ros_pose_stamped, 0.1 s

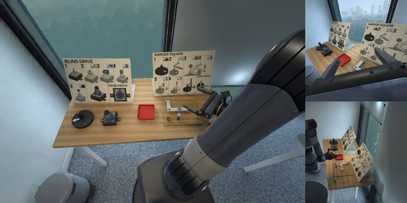R 352 -155 239, 84 49 -24, 54 -82 22, 110. Head -14 52. Camera 13 134 720, 60 -15 -79, -24 -97 0
pose: {position: {x: 0.3524, y: -0.1554, z: 0.2393}, orientation: {x: -0.732, y: -0.289, z: -0.609, w: 0.092}}
gripper: {position: 0.1100}
head: {pan: -0.245, tilt: 0.908}

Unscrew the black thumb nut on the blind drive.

pose: {position: {x: 0.3555, y: -0.1425, z: 0.2381}, orientation: {x: -0.746, y: -0.300, z: -0.584, w: 0.115}}
gripper: {position: 0.1050}
